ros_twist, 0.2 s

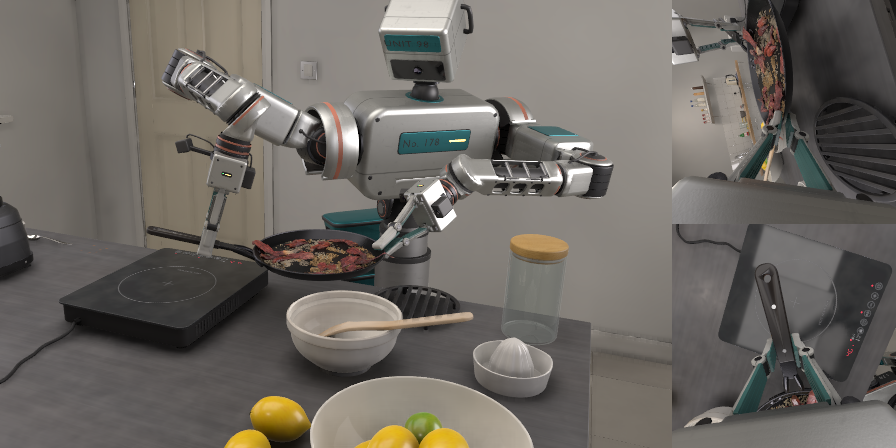R 418 -651 996, -7 -27 -96, -97 25 0, 26. L 500 -316 973, 29 -86 -42, 12 47 -87, 8. Camera 1548 -882 1387, -87 38 -29, 40 92 2

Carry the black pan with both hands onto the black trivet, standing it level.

right_twist: {linear: {x: 0.084, y: 0.163, z: 0.002}, angular: {x: 0.00, y: 0.00, z: 0.06}}
right_gripper: {position: 0.000}
left_twist: {linear: {x: 0.062, y: 0.169, z: 0.000}, angular: {x: 0.00, y: 0.00, z: 0.06}}
left_gripper: {position: 0.000}
